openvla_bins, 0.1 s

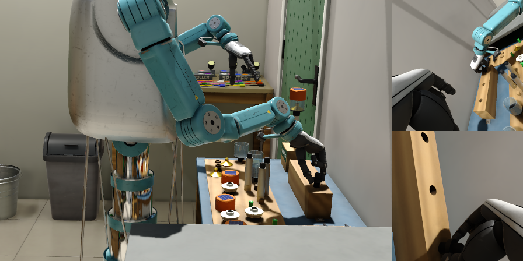R 336 131 1658, 20 97 -17, 88 -10 46, 13, tips 15 26 124, 15 64 125, 7 45 62. L 159 -167 1972, 14 99 6, -63 4 78, 72, tips 15 12 123, 15 -105 124, 6 -44 74. Base. Camera 1404, 3 -97 -26

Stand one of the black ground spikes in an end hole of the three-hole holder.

128 128 128 128 128 128 0 128 128 128 128 128 128 128 128 128 128 128 128 128 128 128 191 128 128 128 128 128 128 128 128 128 128 128 128
